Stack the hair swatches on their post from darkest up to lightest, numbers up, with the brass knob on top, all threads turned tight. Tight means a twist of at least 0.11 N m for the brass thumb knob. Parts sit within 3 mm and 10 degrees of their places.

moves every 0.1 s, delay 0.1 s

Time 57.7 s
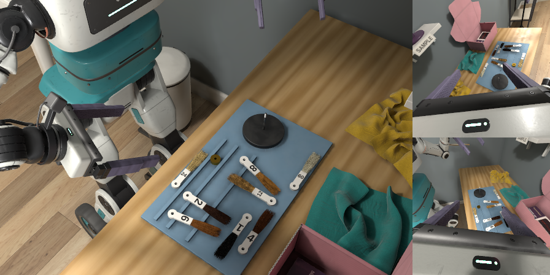C552 R465685398567554551556510417128e367698387 L548677474510560420402521503128e539699571

hold
R500497500 L500497500
R500490500e500490500 L500490500e501490500
R500482500e500482500 L500482500e500482500
R500477500e500478500 L500477500e500478500
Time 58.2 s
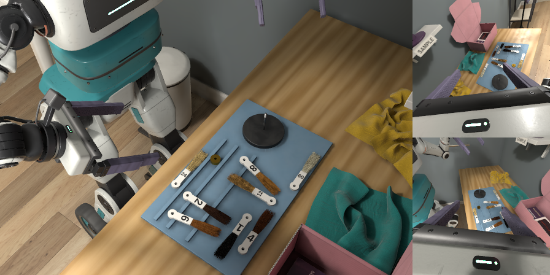C552 R465680398567554551556510417128e368693387 L548673474510560421402521503128e539694571

R500479500e500479500 L500479500e500479500
R500484500e499482501 L500484500e498484501
hold
hold
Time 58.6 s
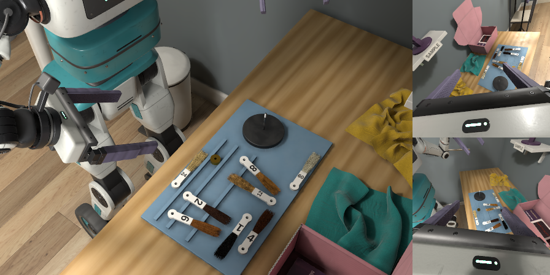C552 R465674398567554551556510417128e367686387 L548666474510560420402521503128e539687571

hold
hold
R500499500 L500499500
hold
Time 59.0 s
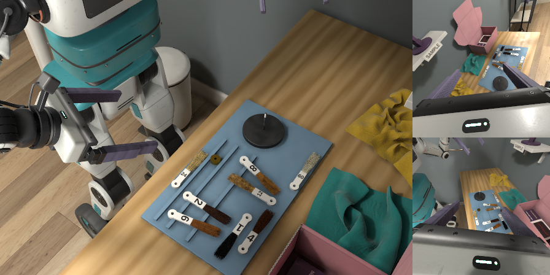C552 R465674398567554551556510417128e368686387 L548666474510560420402521503128e539687571

B500500509
B500500525
L501500502 B500500542
R501500501 B500500555
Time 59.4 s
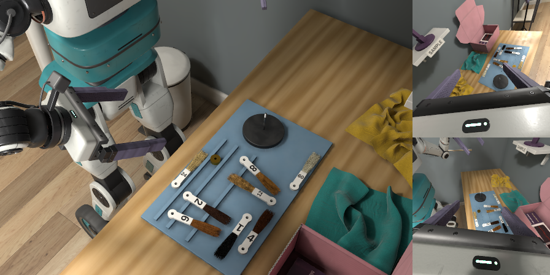C552 R472674401563554556561510421128e376686384 L550666483516560421402521496128e534687578

R501500501 B500500561
B500500560
B500500552
B500500538
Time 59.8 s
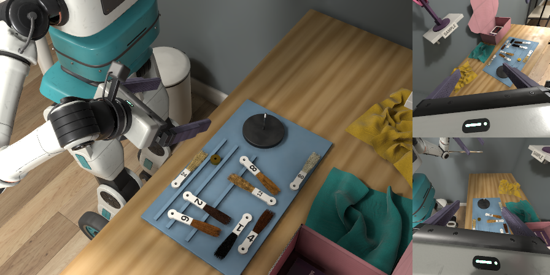C552 R490674412552554566574510434128e398686377 L552666505529560425404521479128e519688597

B500500520
R499500499
L500500498
hold
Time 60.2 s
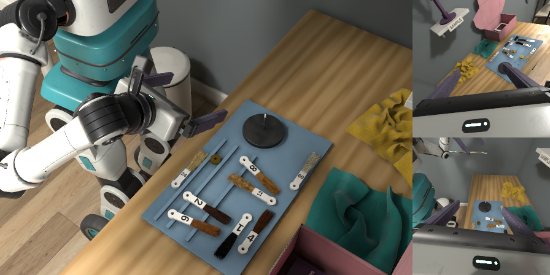C552 R493674414550554568576510436128e403686376 L552666510532560426405521476128e516687600

hold
hold
hold
R500501500501501501460
R503506498503505507460
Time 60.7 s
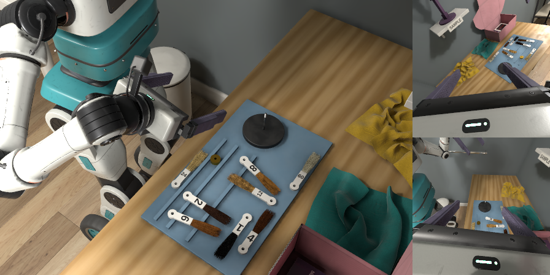C552 R493674414550554568576510436128e402686376 L552666509532560426405521476128e516687600

R505512496507509514460
R508517494510514522500
R510521493511518528460
R511523492511520530460
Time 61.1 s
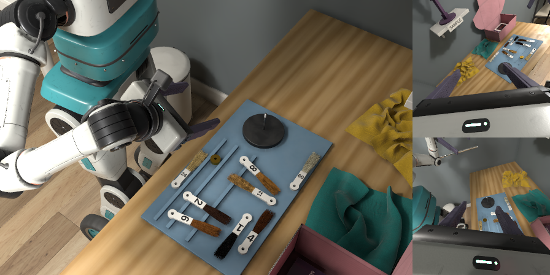C552 R496681412546559566554540426088e404684375 L552666509532560426405521476128e516687600

R510523491510521530460
R510523491508522531460
R510523492506522531473
R510523492505523530500
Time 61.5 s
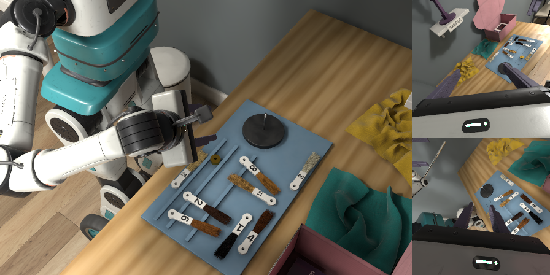C552 R501691408536570561504565424043e411680374 L552666509532560426405521476128e516687600

R510523490503524530500
R510523490500525530500
R510523490498526529500
R510524490496527528500
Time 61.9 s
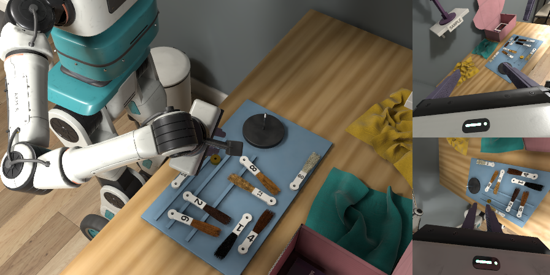C552 R505701404522582552449555434025e422678374 L552666509532560426405521476128e516687600

R510525489494527526500e525490503
R510526489491528525500e524487503
R509527489488529523500e523485503
R509528488486530521500e524489506
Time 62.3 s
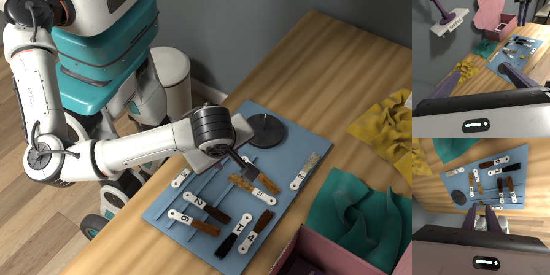C552 R510714398505595532408516465025e433673375 L552666509532560426405521476128e516687600

R510529487484530518500
R510530487482530516500
R510531488481531513500e526497512
R510531488479531510500e525497513
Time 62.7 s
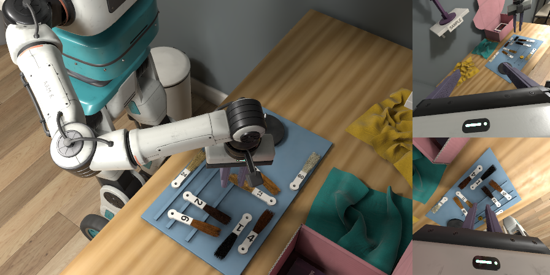C552 R513726393492599510400492503025e445671380 L552666509532560426405521476128e516687600

R510532487477530508500e527501517
R510532487476528504500
R509530488476526501500
R507523491481520500500
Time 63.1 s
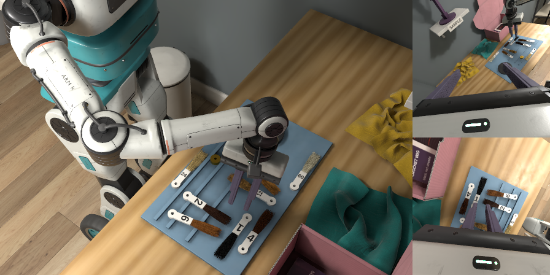C552 R517740388482596481412493548025e455673388 L552666509532560426405521476128e516687600

R505516494487513499500
R503508497493506499500
hold
R500500500500500500500
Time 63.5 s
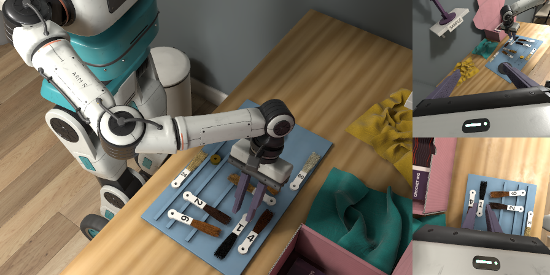C552 R519744386480594471419500558025e459675392 L552666509532560426405521476128e516687600

hold
hold
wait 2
R499508499
R499516499
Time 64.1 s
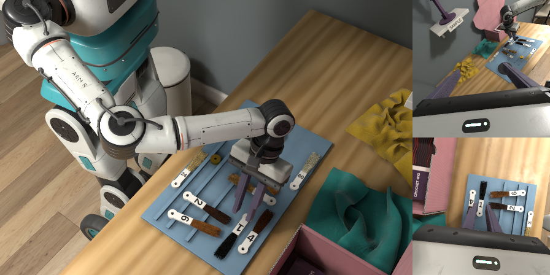C552 R519746386479594471419500558025e459675392 L552666509532560426405521476128e516687600

R500519499500501500500
R500518499
R500515500
R500511501
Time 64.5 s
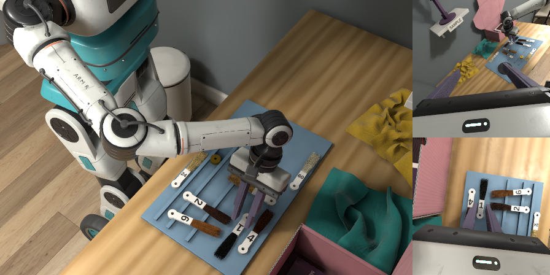C552 R519753385479594472419500559025e459679394 L552666509532560426405521476128e516687600

R501509501
R500509500
R500507499
R500505499
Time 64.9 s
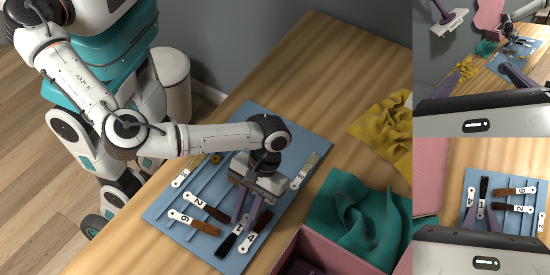C552 R519757386479594472419500559025e459680395 L552666509532560426405521476128e516687600

hold
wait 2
R500500500500500500475
hold
hold
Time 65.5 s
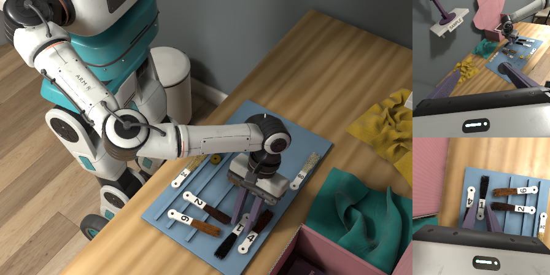C552 R519757386479594472419500559025e460680395 L552666509532560426405521476128e516687600

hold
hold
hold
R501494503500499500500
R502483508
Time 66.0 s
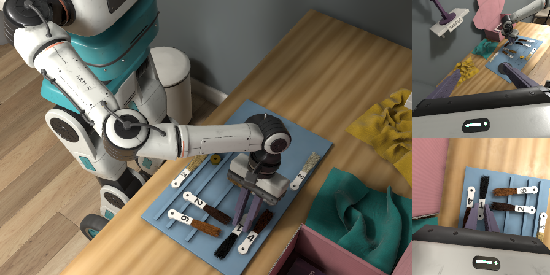C552 R519756386479594471419500559017e460680395 L552666509532560426405521476128e516687600

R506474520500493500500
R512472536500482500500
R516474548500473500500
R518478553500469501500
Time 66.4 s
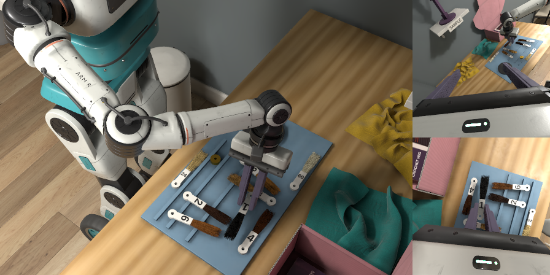C552 R524745400488594467407501537018e462676395 L552666509532560426405521476128e516687600

R519481556500468501500
R520482557500468500500
R520483557501468500500
R520484558501468500500
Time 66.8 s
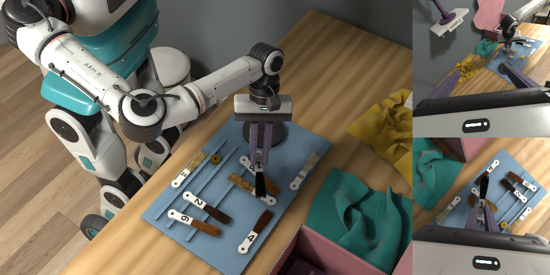C552 R532737425504593465401500489017e470672403 L552666509532560426405521476128e516687600

R519488558501469500500
R518493555500472500500
R515495546500479500500
R510495531500489500500
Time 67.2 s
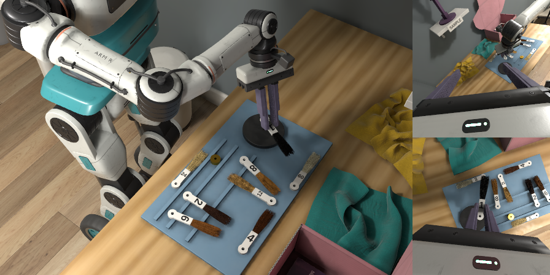C552 R540733448517593469413499451017e477670414 L552666509532560426405521476128e516687600

R505498516501496500500
R502503506
R500506501
R500507500
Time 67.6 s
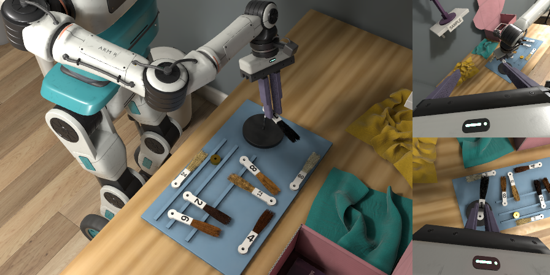C552 R541734452518594470415500447017e478670417 L552666509532560426405521476128e516687600

R500506499
R500504500
R500502500
hold
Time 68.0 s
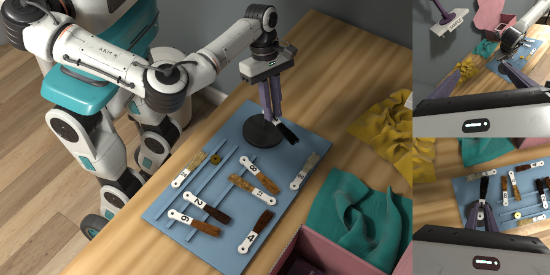C552 R541735452518594470415500448017e478671417 L552666509532560426405521476128e516687600

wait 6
R499501500
R499503500
R499504500
R500504500
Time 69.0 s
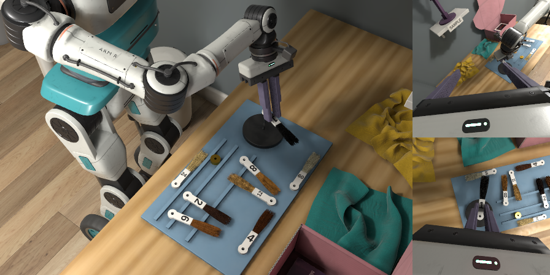C552 R541736452518594470415500448017e478671417 L552666509532560426405521476128e516687600

R500504500
R500504501
R500503500
R500501500
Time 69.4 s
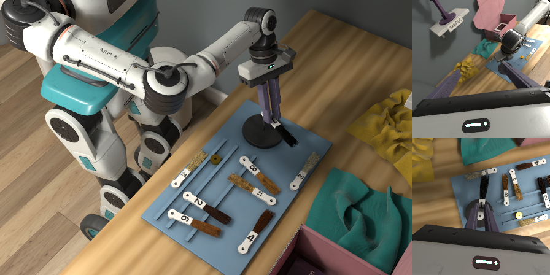C552 R541738452518594470415500448017e478672417 L552666509532560426405521476128e516687600

hold
hold
R500503500
R500507500
R500509500
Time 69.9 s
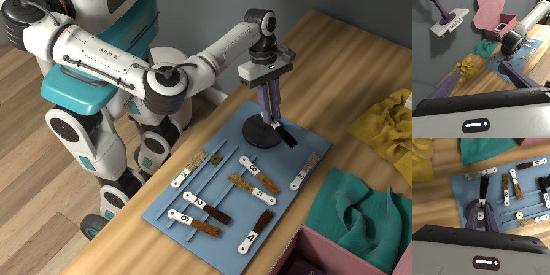C552 R541739452518594470415500448017e478673418 L552666509532560426405521476128e516687600

R500508500
R500505500
hold
hold
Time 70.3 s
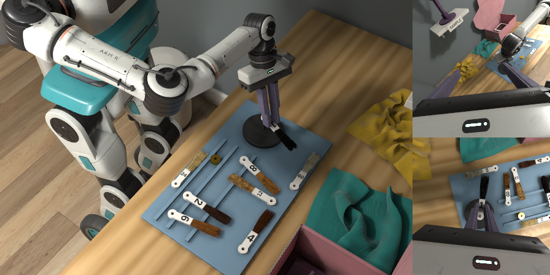C552 R541742452518594470415500448017e477674418 L552666509532560426405521476128e516687600

hold
R501505500
R501511500
R500517500
R500520500500500499500
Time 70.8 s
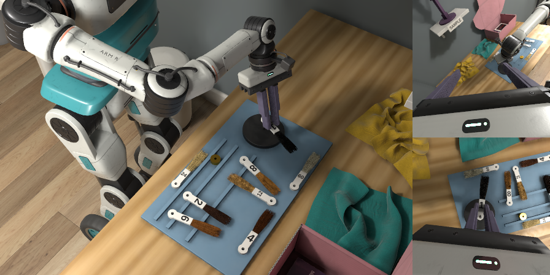C552 R541747452518594470415500448017e477676419 L552666509532560426405521476128e516687600

R500520500
R500517500
R500511500
R500505500
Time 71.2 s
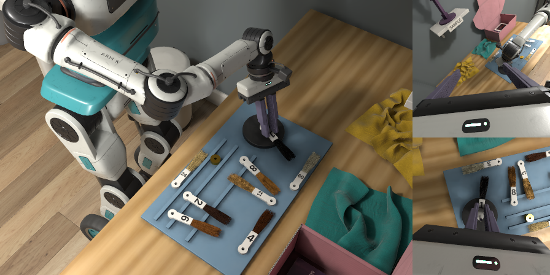C552 R541753452519594470415500448017e476679420 L552666509532560426405521476128e516687600

hold
hold
R500500500500500500517
hold
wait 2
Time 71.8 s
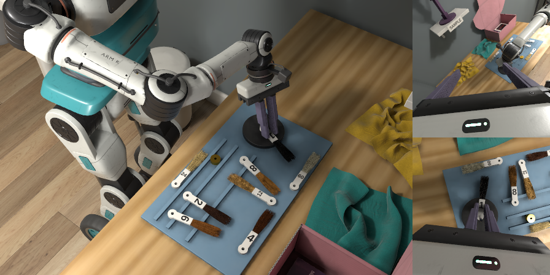C552 R541754452519594470415500448025e476679420 L552666509532560426405521476128e516687600

hold
hold
R500498500
R500487500
R499473499
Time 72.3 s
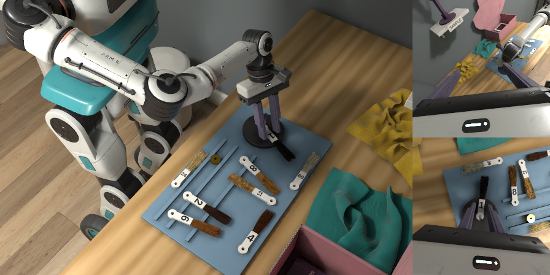C552 R541753452519594470415500448034e477678419 L552666509532560426405521476128e516687600

R492461493500498501500
R483458485501495501500
R471475472501492501500
R460496462501490501500
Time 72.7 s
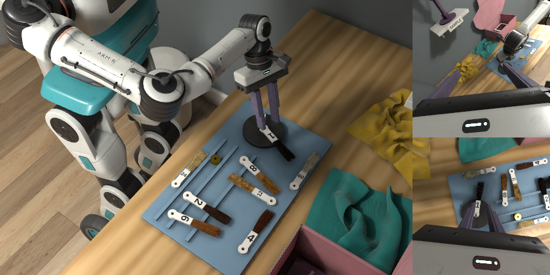C552 R534736446521594472419501442034e472672407 L552666510532560426405521476128e516687600

R454508458501490502500
R452510457501490502500
R452510457501490502500
R453510457500490502500
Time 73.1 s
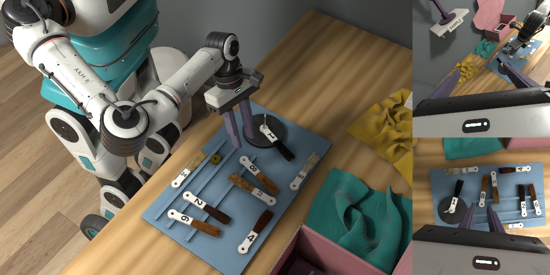C552 R517739430523594477427501431034e451672384 L552666509532560426405521476128e516687600

R454510458500490502500e439490464
R454510459501490502500e435489471
R458510462501492502500e437492479
R464512468500494502500e446492486
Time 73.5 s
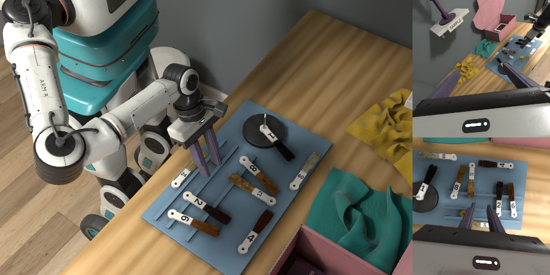C552 R497743412525595481439501421034e423669372 L552666509532560426405521476128e516687600

R478512480500496501500e467496494
R490510491
R497506497
hold
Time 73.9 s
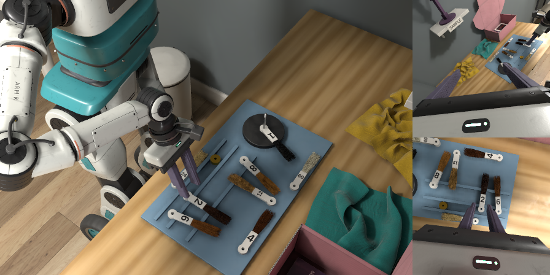C552 R488748405525595483443500418034e414668370 L552666509532560426405521476128e517687600

hold
hold
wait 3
R500507500
R500514500
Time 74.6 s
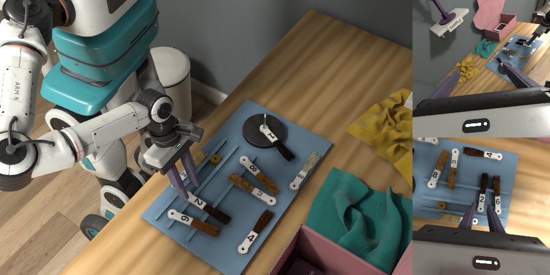C552 R488748404525595483442500418034e414668370 L552666509532560426405521476128e517687600

R499516500
R499514500
R500510501
R500506501
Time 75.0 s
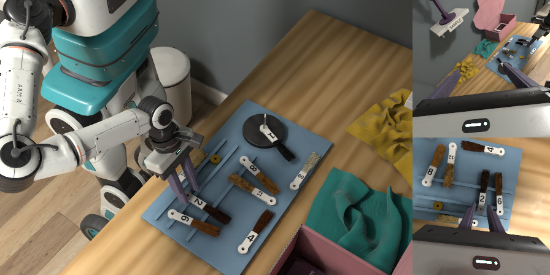C552 R488754405525595483442500418034e415671371 L552666509532560426405521476128e517687600

R500503500
hold
hold
R500500500500500500466
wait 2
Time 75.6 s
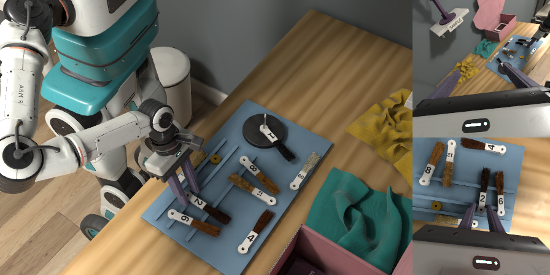C552 R488756405525595483442500418034e415671371 L552666509532560426405521476128e517687600

hold
hold
hold
R501498500
R503490503
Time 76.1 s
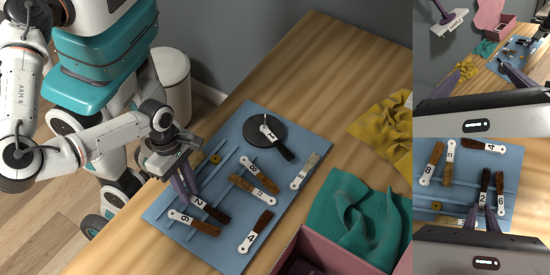C552 R488755405525595483442500418022e415671371 L552666509532560426405521476128e517687600

R508481508500501500500
R517476518500504500500
R527476528500506500500
R534480535500508500500e557502516
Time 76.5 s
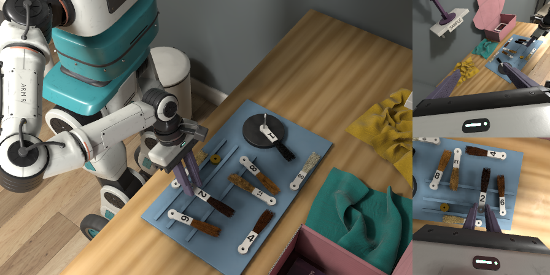C552 R493747410524595482439500420022e426671373 L552666509532560426405521476128e517687600

R537483538499509500500e561501522
R537485538499509500500
R537486539500510499500
R537486539500510499500
